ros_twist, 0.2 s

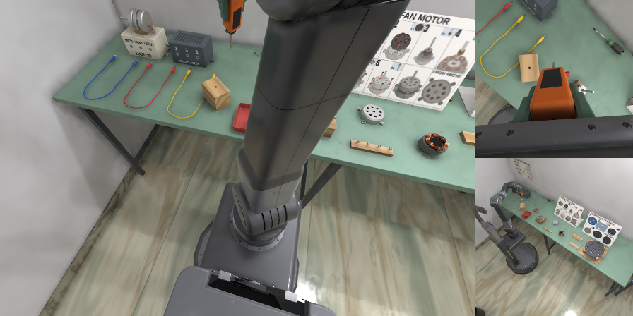R 486 190 1172, 40 15 -90, 72 -66 21, 43. Base. Camera -104 18 1432, 50 13 -86, 26 -97 0

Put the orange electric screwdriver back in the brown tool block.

twist: {linear: {x: -0.014, y: 0.151, z: -0.035}, angular: {x: -0.19, y: 0.66, z: 0.01}}
gripper: {position: 0.032}
cmd_vel: {linear: {x: 0.000, y: 0.000}, angular: {z: 0.00}}
